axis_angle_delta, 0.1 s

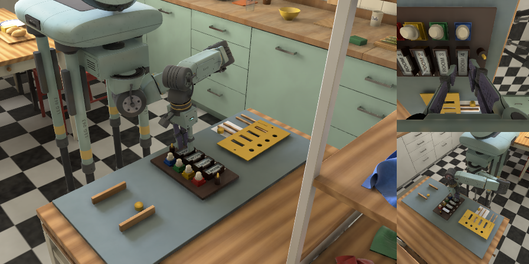R 529 14 69, 0 14 -99, -100 0 0, 26. Base. Camera 1330 -679 770, -62 58 -53, 67 74 1

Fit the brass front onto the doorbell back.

position: 0.0 0.3 1.2; rotation: 0.00 0.00 1.00 1.0
base: 0.0 0.0 0.0
